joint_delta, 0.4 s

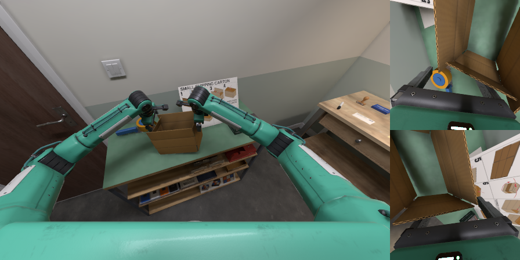R joints 62 15 -64 94 41 -101 -25, 650 -25 196, 37 -5 -93, 93 -3 37, 109. L joints 53 39 -54 101 48 -90 -46, 661 229 170, 37 1 -93, -93 6 -37, 109. Torso joints 751. Base. Head 0 48. Camera 133 -1 690, 67 0 -75, 0 -100 0

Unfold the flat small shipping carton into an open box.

R481482490480482533518501 L493495503501500512517501 T499 B500500500
